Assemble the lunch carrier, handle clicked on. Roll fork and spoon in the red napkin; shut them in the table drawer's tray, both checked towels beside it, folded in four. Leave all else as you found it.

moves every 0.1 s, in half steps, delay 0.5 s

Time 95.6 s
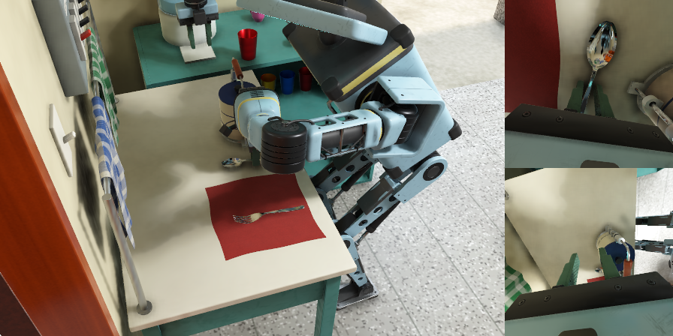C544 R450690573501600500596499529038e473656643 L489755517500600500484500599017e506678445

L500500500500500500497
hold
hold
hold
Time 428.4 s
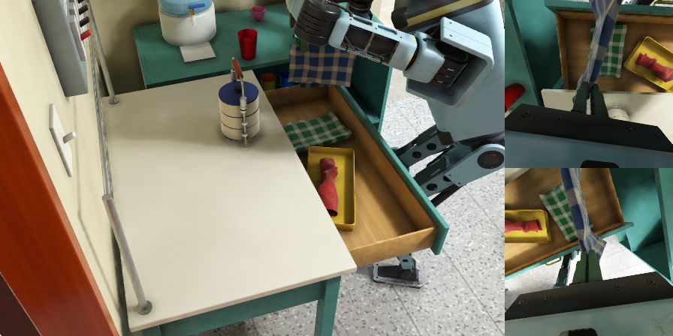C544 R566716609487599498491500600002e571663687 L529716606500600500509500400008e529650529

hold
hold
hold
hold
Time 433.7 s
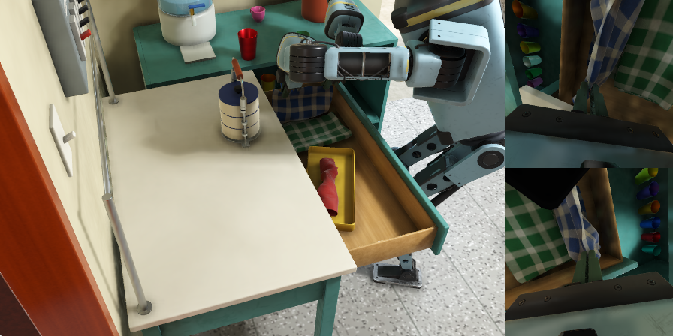C544 R550761619475593526478468592002e566692679 L515761608484594530525533409008e525675522

R510522474502500501500 L510522474502500501500
R510522474 L508522473502500501500
R510522474 L508522473
R508522473 L509524471
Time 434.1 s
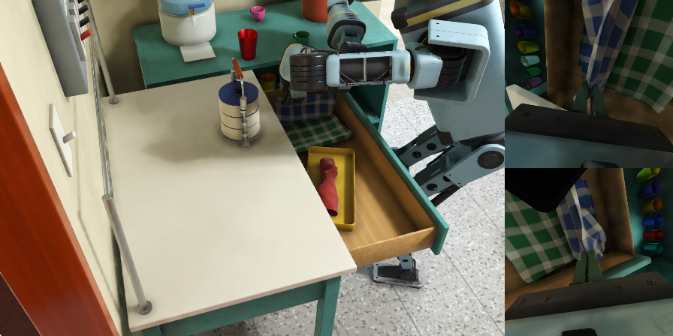C544 R553766612474592530479465591002e564696672 L518766602484593533525536410008e525678516

R509522471 L508524473
R511522472 L508522473e503508482
R508520473 L508520473e504506480
R506518479 L507518477e504508480
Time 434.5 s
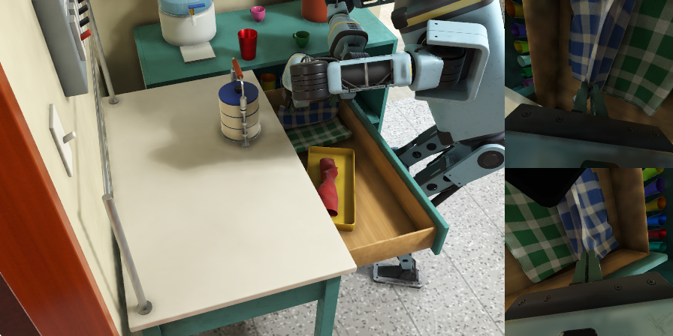C544 R555771607474591531479463591002e563700664 L520770596483593534525537410008e525681511

R505512485 L505514485e504508489
R502506492 L502506492e502504494
Le501500498
hold
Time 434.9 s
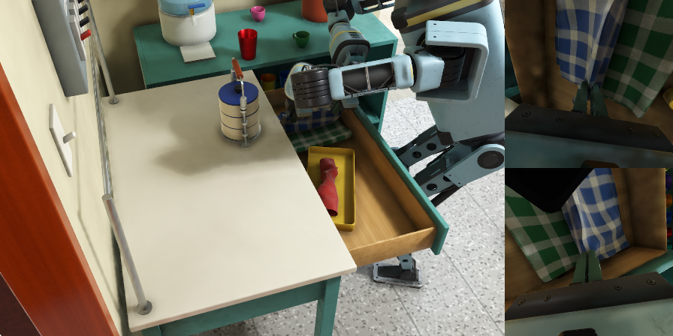C544 R557775601474591531479463591002e562704658 L522775590483593534524537410008e526684506

L500500500
hold
hold
R501502496 L501502496
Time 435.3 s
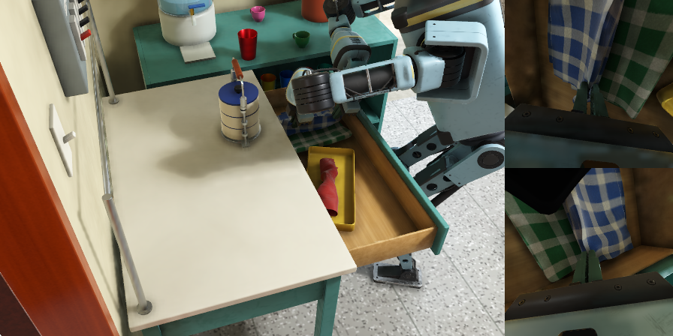C544 R558777598473591531479463591002e562706654 L523778587483593534525537410008e527685503

R502502492 L503502490
R506502487 L505504483
R507502485 L506504481
R505502485 L506504479
R505500485 L506504479
R504500487 L506504481
R504500489 L505504483
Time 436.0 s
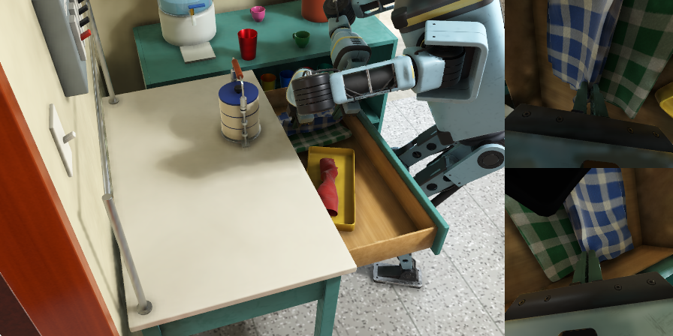C544 R558778597474591531479463591002e562706653 L523778586483593534525537410008e527685502

L503502490
hold
R500500500 L500500500499500502500
hold
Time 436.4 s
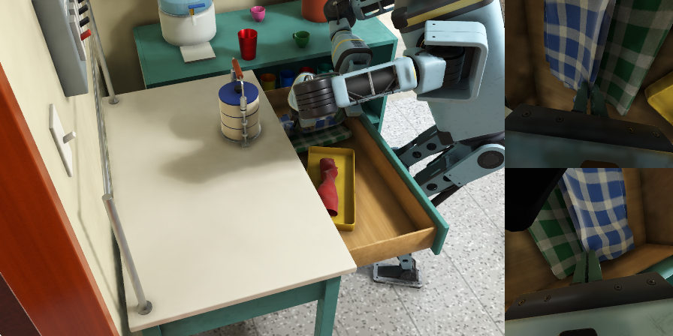C544 R559778594474591531479463591002e562707650 L525779582483593534524537410008e528686498

hold
hold
R500500500500500500526 L498500499500500500524
hold
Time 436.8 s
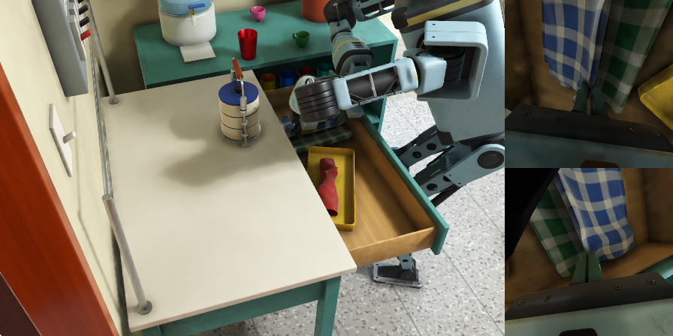C544 R560778592474591531479463591002e562708649 L525779579483593534525537410008e529686496

hold
hold
hold
hold
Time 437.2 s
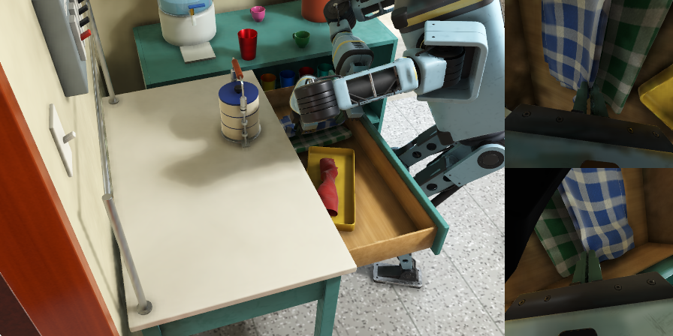C544 R560778592474591531479463591002e562708648 L525779579483593534524537410008e529686496

hold
R501494496 L503494497
R505486491 L505486491
R509474486 L507474483
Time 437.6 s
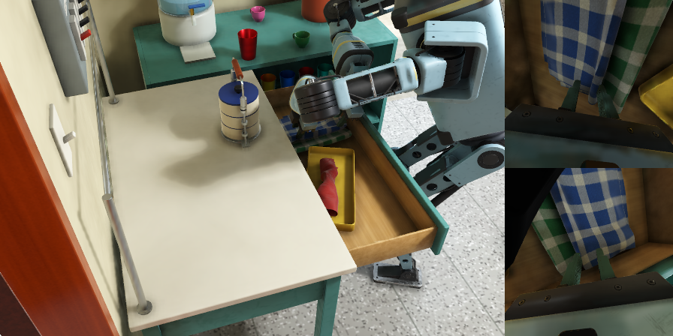C544 R560778592474591531479463591028e562708648 L525779579483593534524537410032e529686496

R510464480e487466475 L513464479
R511458478e484458470 L513458477
R513458479 L514458475
R512458481e492474477 L515458477
R513456483e489458476 L517456480
R515454486e491458476 L516456482e512466474
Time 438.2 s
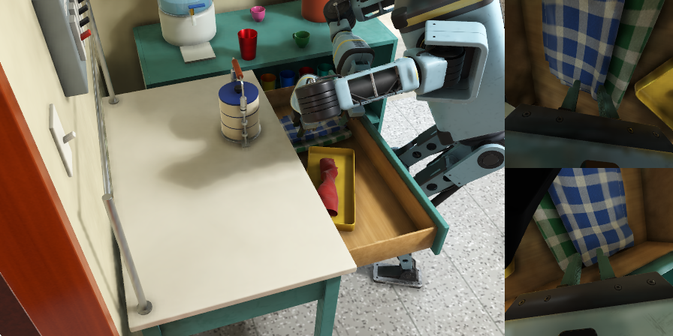C544 R561775590473591531479464591028e562707647 L526776577483593534524537410032e529684493

R514454488e491460481 L516456482e513466477
R514454490e492450479 L515456484
R514454490e496458480 L517456484
R514454488e497458482 L515454484
